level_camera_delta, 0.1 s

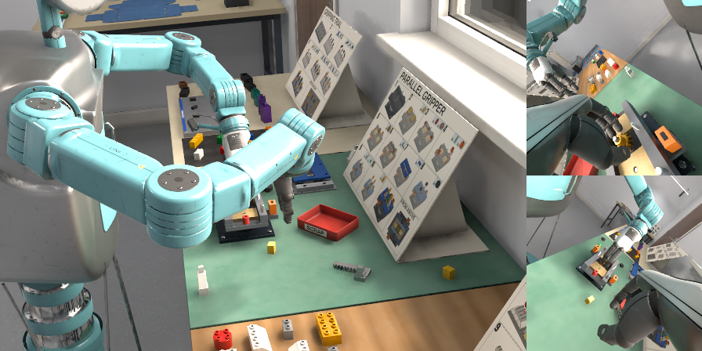R 1 639 1205, 0 100 0, -13 0 99, 18, tips 15 24 124, 15 70 126, 6 43 74. L -92 695 1389, 6 100 -2, -22 4 98, 24, tips 16 -27 124, 24 -66 125, 7 -67 125. Base. Camera 773, -3 42 91, 100 6 0

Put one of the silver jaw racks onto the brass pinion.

R500500500500500500499t500500500i500500500m500500500 L500488500500500500501t500500500m500500500
